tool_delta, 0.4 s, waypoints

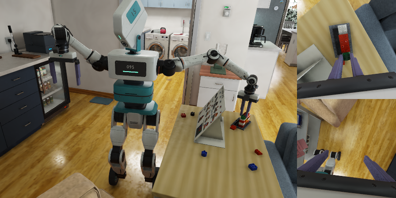R -442 419 1125, 0 100 0, -99 0 15, 128. L 696 708 1338, 0 100 0, 75 0 -66, 25. Base. Camera 812, 1 41 91, 100 -3 0

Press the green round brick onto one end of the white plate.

R500499500500500500500 L500500520500500500475 B500500500
